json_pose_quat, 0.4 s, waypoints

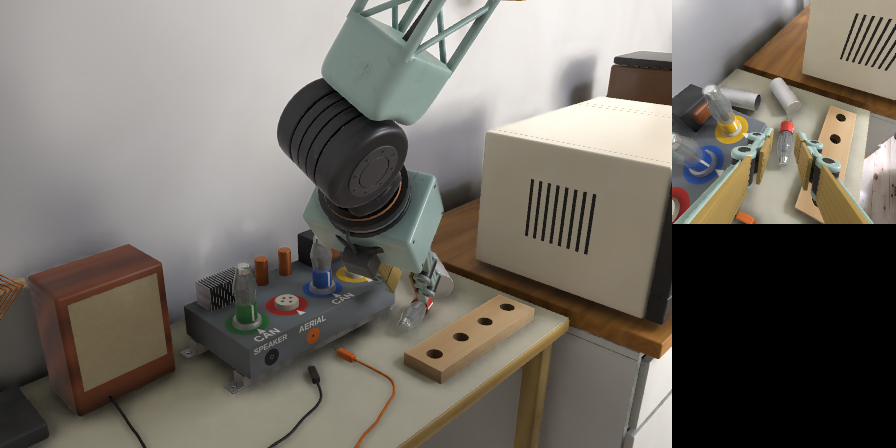R 791 326 84, 28 -63 -73, -94 -32 -9, 35. Base. Camera 319 905 469, 67 -64 -38, -69 -72 -1
{"arm": {"position": [0.791, 0.326, 0.084], "rotation": [0.180, 0.747, -0.553, 0.323], "gripper": 0.035}, "base": [0.000, 0.000, 0.000]}

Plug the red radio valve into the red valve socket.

{"arm": {"position": [0.790, 0.326, 0.034]}}
